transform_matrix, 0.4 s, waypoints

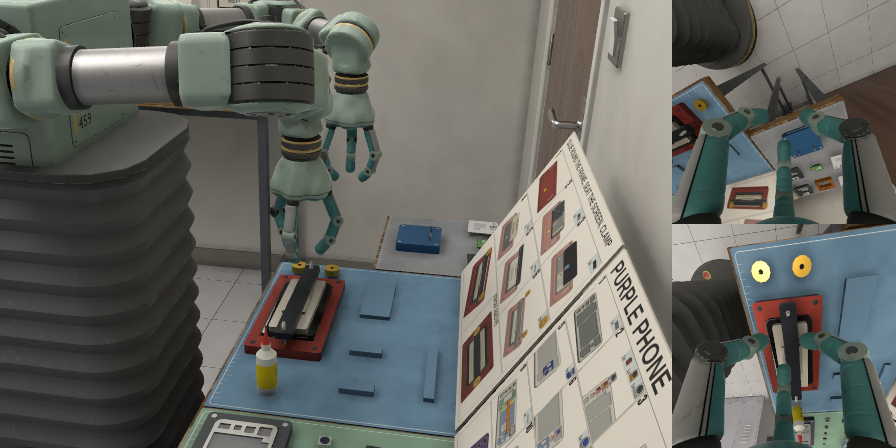R 387 62 90, 0 0 -100, 80 -59 0, 41, tips 0 -29 146, 25 15 146, -25 14 146. L 421 320 129, 0 0 -100, -8 100 0, 42, tips 0 29 147, 25 -15 147, -25 -14 146. Base. Camera 610 -965 583, -15 91 -40, 99 17 2
right matrix: 0.594 0.804 -0.002 0.387 0.804 -0.594 -0.005 0.062 -0.005 0.001 -1.000 0.090; gripper: 0.041; thumb: 0.000 -0.029 0.146; index: 0.025 0.015 0.146; middle: -0.025 0.014 0.146
left matrix: -0.996 -0.084 0.000 0.421 -0.084 0.996 0.000 0.320 0.000 0.000 -1.000 0.129; gripper: 0.042; thumb: 0.000 0.029 0.147; index: 0.025 -0.015 0.147; middle: -0.025 -0.014 0.146
base: 0.000 0.000 0.000

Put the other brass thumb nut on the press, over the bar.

right matrix: 0.992 0.130 0.002 0.367 0.130 -0.992 0.000 0.137 0.002 0.000 -1.000 0.061; thumb: 0.000 -0.029 0.147; index: 0.025 0.015 0.147; middle: -0.025 0.014 0.147
left matrix: -0.997 -0.082 0.001 0.421 -0.082 0.997 0.002 0.319 -0.001 0.002 -1.000 0.129; index: 0.025 -0.014 0.147
